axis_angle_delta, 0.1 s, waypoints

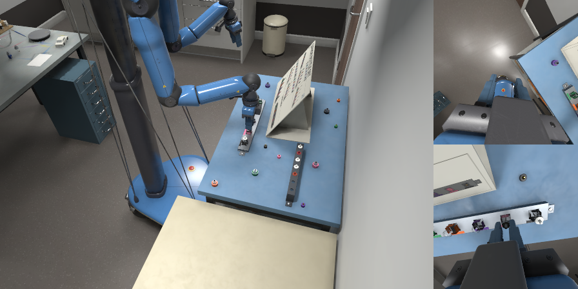R 431 -152 114, 0 0 -100, -27 -96 0, 18. L 377 378 228, 22 12 -97, 48 -88 0, 40. Base. Camera 370 -1219 1067, -6 70 -71, 100 4 -4

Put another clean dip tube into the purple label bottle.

right position: 0.3 -0.4 1.8; rotation: -0.51 0.46 -0.73 0.5; gripper: 3.0
left position: 0.0 -0.1 0.0
base: 0.0 0.0 0.0
